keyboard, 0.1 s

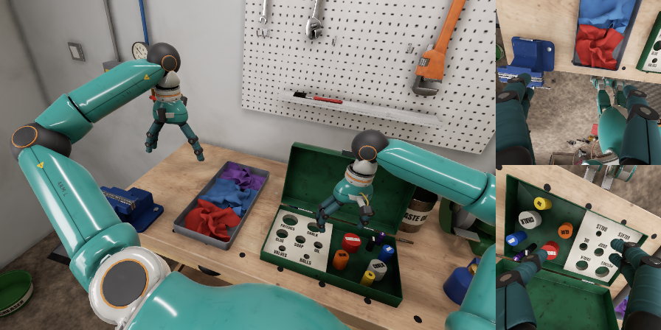R 270 492 482, -1 100 0, -100 -1 -6, 90, tips 0 -54 146, 12 53 147, -12 53 147. L -180 368 613, 0 100 0, 96 0 -29, 126, tips 0 75 145, 12 -74 147, -12 -74 147. Base. Camera 665, 3 55 83, 100 -5 0

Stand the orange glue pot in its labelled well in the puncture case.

R> d6 f7 w1 q1 x10 thumb 0 3 0 index 0 -1 0 middle 0 -1 0
